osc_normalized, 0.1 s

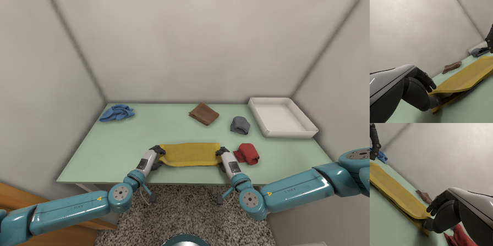R 430 -185 829, 61 7 -79, 79 2 61, 20, tips 15 30 125, 21 64 125, 4 65 125. L 458 68 832, 51 -41 -75, -77 15 -61, 20, tips 15 -29 124, 21 -64 125, 4 -64 125. Base. Head -5 46. Camera 148 -7 1366, 69 -6 -72, -9 -100 0

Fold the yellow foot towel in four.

[-0.043, -0.002, 0.007, 0.000, 0.000, 0.000, 0.58, 0.000, 0.000, 0.000, 0.000, 0.000, 0.000, 0.000, 0.000, 0.000, -0.042, 0.013, 0.007, 0.000, 0.000, 0.000, 0.59, 0.000, 0.000, 0.000, 0.000, 0.000, 0.000, 0.000, 0.000, 0.000, 0.000, 0.000, 0.000, 0.000, 0.000]
